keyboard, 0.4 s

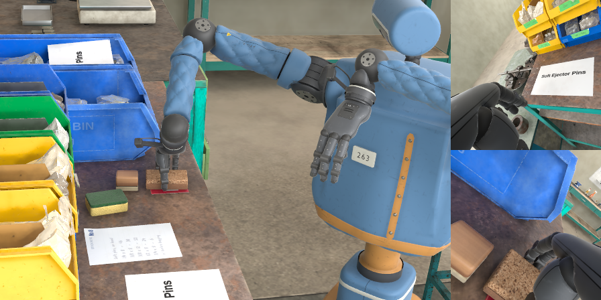R -104 960 1774, 0 100 0, -13 0 99, 63, tips 17 7 123, 27 87 125, 6 87 125, -16 86 121. L 271 706 1414, 0 100 0, 54 0 84, 96, tips 17 13 122, 29 -106 123, 6 -107 125, -18 -107 121. Camera 980, 3 44 90, 100 -6 0

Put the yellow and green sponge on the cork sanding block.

R> a12 r36 s12 q1 j1 z31 thumb 0 -15 -1 index 1 12 0 middle 0 15 0 ring -2 14 -1
